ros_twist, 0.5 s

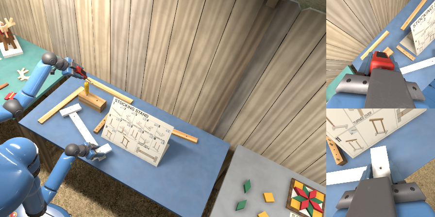R 459 -352 75, 56 -42 -71, -60 -80 0, 48. L 749 -114 382, 52 -45 -73, -85 -40 -36, 46. Base. Camera -281 -731 1544, 63 6 -77, 26 -95 15

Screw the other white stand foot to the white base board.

right_twist: {linear: {x: 0.001, y: -0.001, z: -0.041}, angular: {x: 0.00, y: 0.00, z: 0.00}}
right_gripper: {position: 0.038}
left_twist: {linear: {x: 0.000, y: 0.000, z: 0.000}, angular: {x: 0.00, y: 0.00, z: 0.00}}
left_gripper: {position: 0.036}
cmd_vel: {linear: {x: 0.000, y: 0.000}, angular: {z: 0.000}}
